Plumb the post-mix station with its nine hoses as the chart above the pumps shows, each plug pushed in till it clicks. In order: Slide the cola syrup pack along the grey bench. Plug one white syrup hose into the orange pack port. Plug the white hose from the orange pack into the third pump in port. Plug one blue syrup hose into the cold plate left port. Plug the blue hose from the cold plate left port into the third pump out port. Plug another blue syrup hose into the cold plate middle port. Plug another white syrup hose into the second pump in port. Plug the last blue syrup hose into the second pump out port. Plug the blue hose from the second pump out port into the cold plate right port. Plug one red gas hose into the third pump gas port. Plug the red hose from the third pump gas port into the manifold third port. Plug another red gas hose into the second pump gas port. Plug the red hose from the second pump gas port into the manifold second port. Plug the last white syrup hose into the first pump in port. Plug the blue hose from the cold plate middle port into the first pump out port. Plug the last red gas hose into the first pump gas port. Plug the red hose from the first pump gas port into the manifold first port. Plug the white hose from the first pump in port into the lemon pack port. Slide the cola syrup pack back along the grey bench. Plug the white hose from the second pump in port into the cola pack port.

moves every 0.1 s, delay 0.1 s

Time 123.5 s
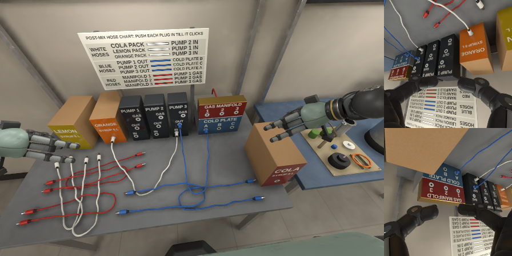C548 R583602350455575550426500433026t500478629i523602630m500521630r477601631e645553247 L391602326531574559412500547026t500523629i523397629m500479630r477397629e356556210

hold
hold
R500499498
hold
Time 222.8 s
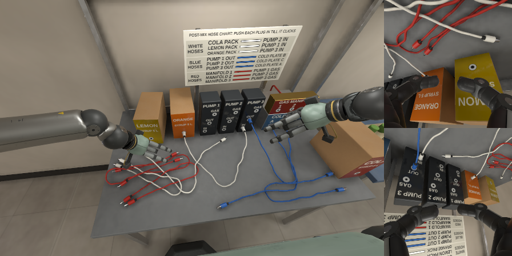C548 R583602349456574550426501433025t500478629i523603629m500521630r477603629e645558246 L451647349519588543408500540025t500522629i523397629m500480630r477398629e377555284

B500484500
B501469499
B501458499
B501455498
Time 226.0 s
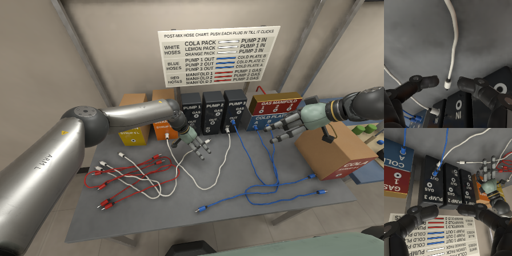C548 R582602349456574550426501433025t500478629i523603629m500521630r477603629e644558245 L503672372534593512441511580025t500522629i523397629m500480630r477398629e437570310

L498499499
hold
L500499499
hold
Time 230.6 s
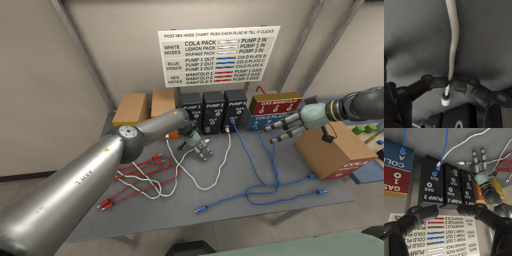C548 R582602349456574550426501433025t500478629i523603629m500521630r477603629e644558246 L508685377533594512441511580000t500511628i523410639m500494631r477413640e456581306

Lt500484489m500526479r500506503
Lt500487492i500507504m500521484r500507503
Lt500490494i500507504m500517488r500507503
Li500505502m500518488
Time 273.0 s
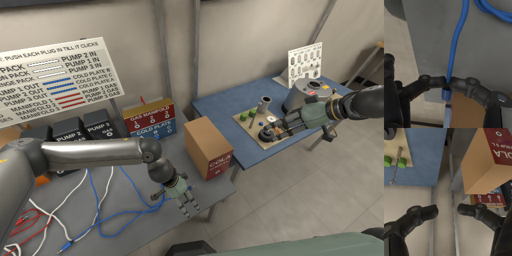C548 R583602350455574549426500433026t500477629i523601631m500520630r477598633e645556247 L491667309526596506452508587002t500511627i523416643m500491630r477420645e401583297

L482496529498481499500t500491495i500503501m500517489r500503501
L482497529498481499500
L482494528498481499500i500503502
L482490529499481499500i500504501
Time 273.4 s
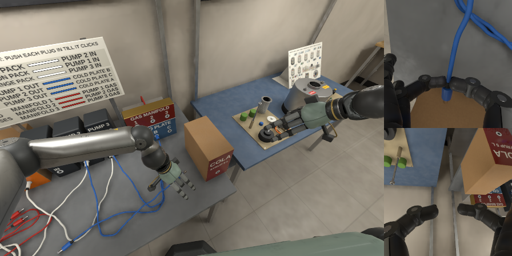C548 R583602350455574549426500433026t500477629i523601631m500520630r477598633e645556246 L483665322525596510429511570002t500511628i523419644m500491631r477422645e397580295

L483490528499480499500
L484492528499480499500i500501500
L485495527499481499500i500501500
L486497527499481499500
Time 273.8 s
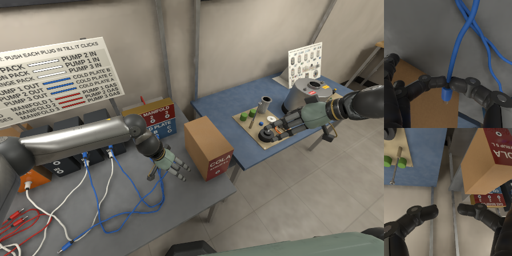C548 R583602350455574549426500433026t500477629i523601631m500520630r477598633e645556246 L476662335523596515412514546002t500511628i523422645m500491631r477423645e395578294

L485498528499481499500
L483496528500481499500e501494503
L480493529500481499500
L477489531499481498500
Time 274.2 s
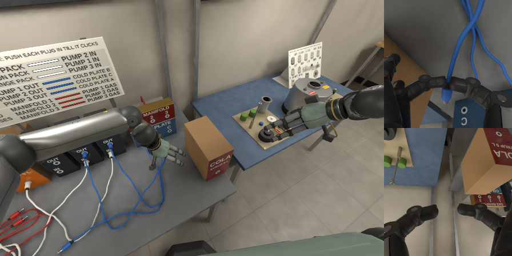C548 R583602350455574549426500433026t500477629i523601631m500520630r477598633e645556246 L469660348519596520403515519002t500511628i523423645m500491631r477423645e395577295

L476488532499480498500
L477487532500481498500
L480489533500481499500
L488496533500480499500
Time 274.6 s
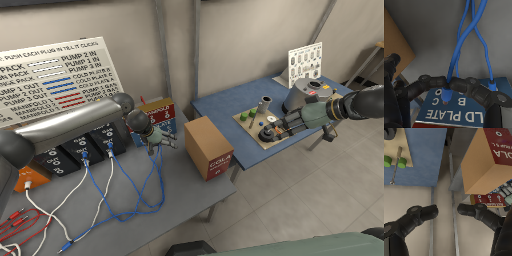C548 R583602350455574549426500433026t500477629i523601631m500520630r477598633e645557246 L459656362516596523402519491002t500511628i523423645m500491631r477423645e395574296

L499505531500481499500t500490494i500499500m500518488
L515518528501483499500
L529529523501486499500
L536535517501490499500t500488493m500521485r500499500
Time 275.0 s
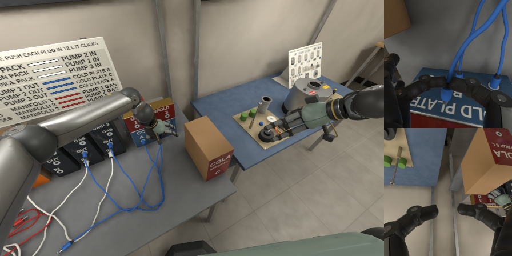C548 R583602350455574549426500433026t500477629i523601631m500520630r477598633e645556246 L462661376511596527409520465002t500511628i523422645m500491631r477423645e405575301

L534535513502493500500t500486491m500524482
L524530510502495500500t500484489m500526479
L513521508501497500500t500482488m500529476
L505510504t500481486m500531473
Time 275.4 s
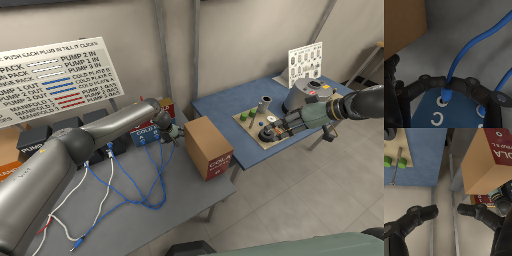C548 R583602350455574549426500433026t500477629i523601631m500520630r477598633e644557246 L474675382508596528413521456002t500510627i523422645m500491631r477422645e423583305

L501503500t500482487i500501500m500529475
Lt500485490i500503501m500526480r500502500
Lt500488493i500506502m500521485r500503501
Lt500491496i500504502m500517490r500503501
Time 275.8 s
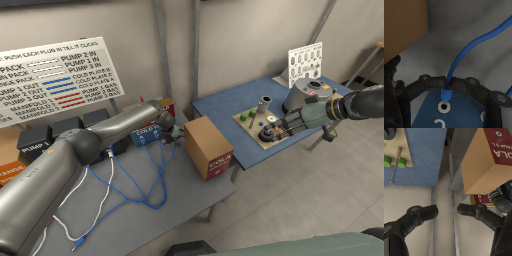C548 R583602350455574549426500433026t500477629i523601631m500520630r477598633e645556246 L475677383508595529413521455001t500510627i523424645m500491631r477423646e427584305

Lt500491495i500500501
Li500497499m500517489r500500499
hold
hold
L498498501500498500500i500498499r500498500
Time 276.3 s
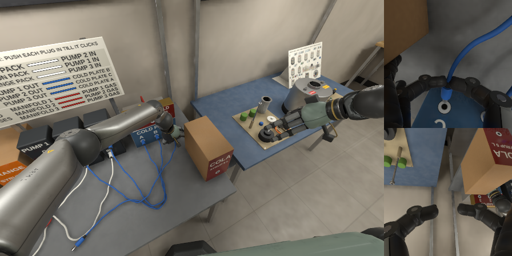C548 R583602350455574549426500433026t500477629i523601631m500520630r477598633e645556246 L475677383508595529413521456002t500511628i523424646m500491632r477425646e427584305

L497497504500496500500
L497497506500496500500
L497498506500497500500
L496498506
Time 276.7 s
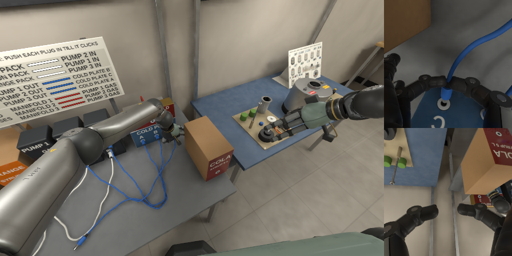C548 R583602350455574549426500433026t500477629i523601631m500520630r477598633e645556246 L474676385507596529415521451002t500511628i523423645m500491632r477423646e429584306

L496498505
L496499505502500500500
L497499504503501501500
L496499503504502502500
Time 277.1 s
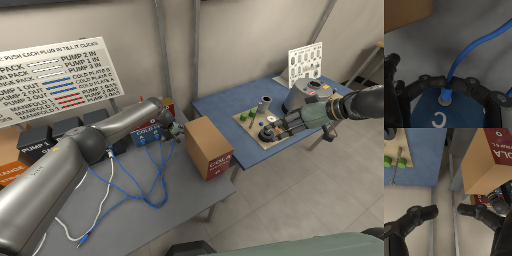C548 R583602350455574549426500433026t500477629i523601631m500520630r477598633e645556246 L472676388506595530415521451002t500511628i523423645m500491632r477423646e430583306

L497498503504503502500t500488492m500521485r500499499
L495498504t500486491m500524482
L493498506t500484489m500526479
L492498509t500482487m500529476
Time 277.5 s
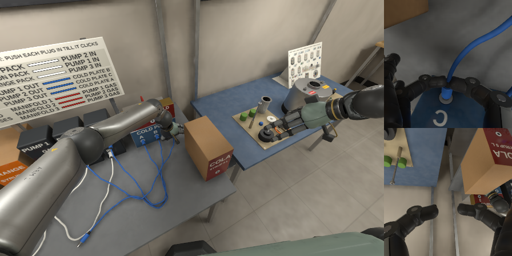C548 R583602350455574549426500433026t500477629i523601631m500520630r477598633e645557247 L471676389505594533413521455002t500511628i523423645m500491631r477423645e429583306

L492498509501500500500t500481486m500531473
L491497510t500480485m500532471
L489497511
L490496511
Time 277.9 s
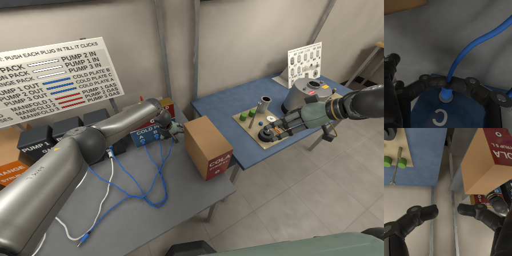C548 R583602350455574550426500433026t500477629i523601631m500520630r477598633e644556247 L470676391506594533413521456002t500511628i523423645m500491631r477422645e430583307

hold
L494496504
L497497501
L499497499
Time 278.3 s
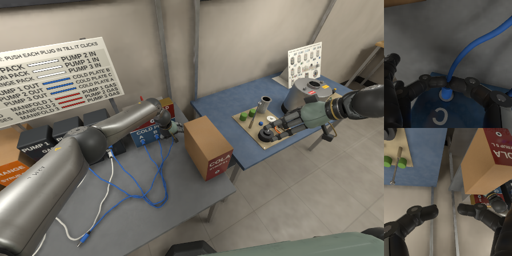C548 R583602350455574549426500433026t500477629i523601631m500520630r477598633e644556247 L470676392505594534413521456002t500510628i523423645m500491631r477422645e431583307

L500497498
L499497499
L498497500
L497497500
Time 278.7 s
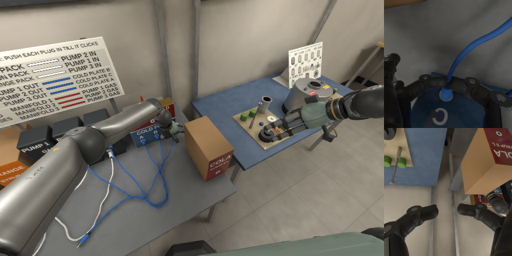C548 R583602350455574549426500433026t500477629i523601631m500520630r477598633e645556246 L471676391505594534413521455001t500510628i523423645m500492631r477422645e430583306

hold
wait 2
L498498500t500482487i500497499m500529475r500498499
L497499500500500500500t500493494i500488494m500515488r500489495
Lt500507501i500481489m500496498r500482490
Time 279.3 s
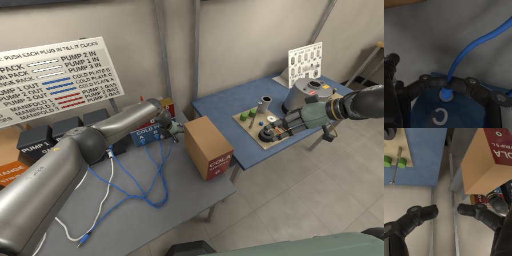C548 R583602350455574549426500433026t500477629i523601631m500520630r477598633e645556246 L471676391505594534413521455001t500510628i523421645m500491631r477421644e430583306

Lt500512501i500482488m500488500r500483489
L498499499t500513501i500487491m500487499r500485489
L498497497i500491493m500489500
L499491494t500504500m500496500r500494495
